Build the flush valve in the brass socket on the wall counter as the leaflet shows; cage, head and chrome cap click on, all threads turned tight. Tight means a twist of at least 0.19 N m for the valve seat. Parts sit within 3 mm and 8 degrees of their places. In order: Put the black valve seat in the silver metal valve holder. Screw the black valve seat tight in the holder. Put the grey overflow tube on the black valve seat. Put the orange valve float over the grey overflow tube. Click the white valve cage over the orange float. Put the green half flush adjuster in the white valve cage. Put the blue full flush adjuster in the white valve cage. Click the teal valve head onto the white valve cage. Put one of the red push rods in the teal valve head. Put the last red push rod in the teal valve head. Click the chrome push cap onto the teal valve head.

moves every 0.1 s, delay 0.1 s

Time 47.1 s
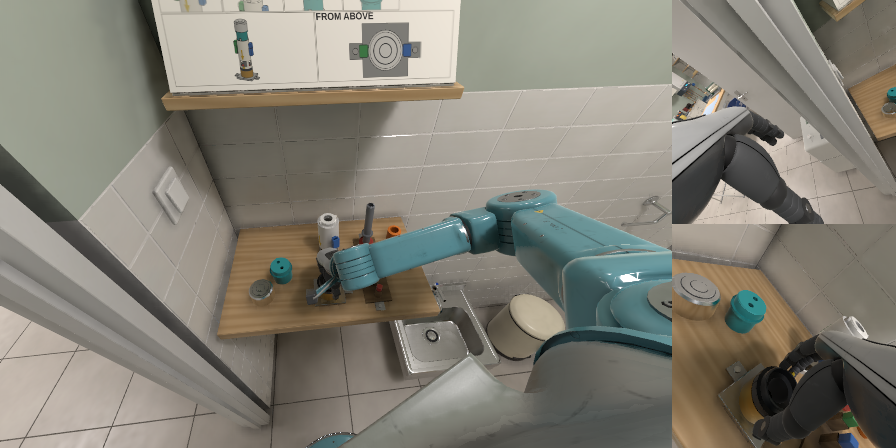C546 R496640331500600501456499590068t515505625i522588625m505588625e578572317 L408526241500600500547500412096t515512623i521394624m504394625e375521182 E472545

R500500500499451500500
R500499500499459501500e503472508
R499498500499466502500
R499499500499469501500
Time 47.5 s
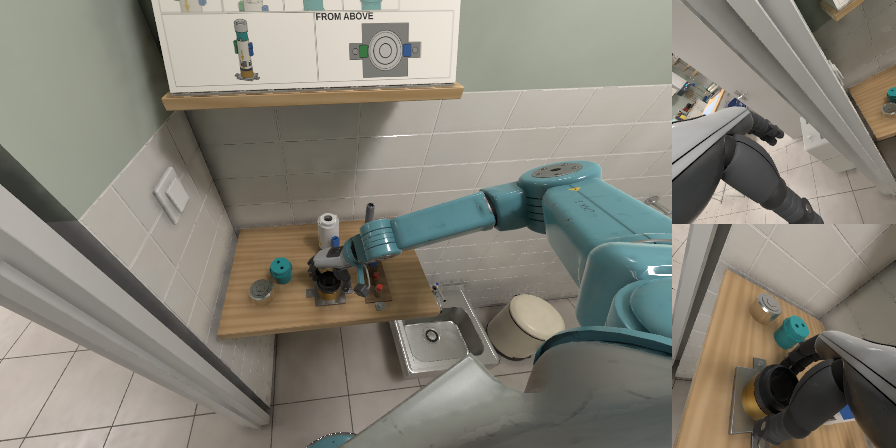C546 R497640331501600500408501539068t515505625i522588625m505588625e585560319 L408526241500600500547500412096t515512623i521394624m504394625e375521182 E472545

R499499501499473500500
R500499503500477500500e487486507
R500499502501479500500
R500500500500479500500e500516497
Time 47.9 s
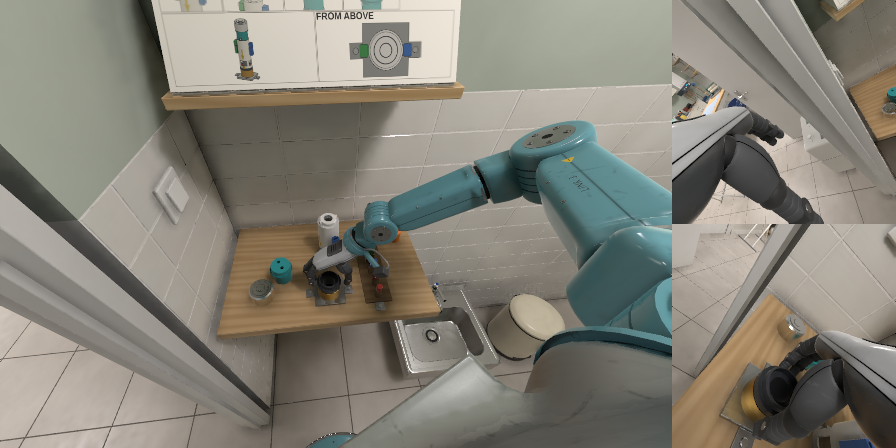C546 R497639331500600500400500503068t515505625i522588625m505588625e579551323 L408526241500600500547500412096t515512623i521394624m504394625e375521182 E472545

R499500499499476500500e499523496
R500501500499466500500
R500500500500455500500
R499499500500450501500
